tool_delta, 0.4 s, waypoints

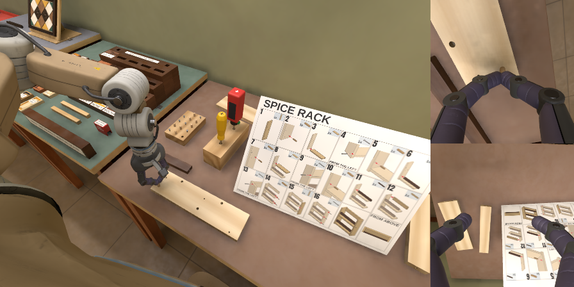R 381 255 54, 0 100 0, -86 0 52, 70, tips 0 -44 146, 0 43 147. L -175 537 335, -1 100 0, -72 -1 -70, 0, tips 0 5 145, 0 -6 146. Base. Camera 587, 0 74 67, 100 0 0

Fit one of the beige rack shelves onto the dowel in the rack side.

R500501499500500500501t500500499i500500500 L430437397504490543601t500554502i500447501 B500500500
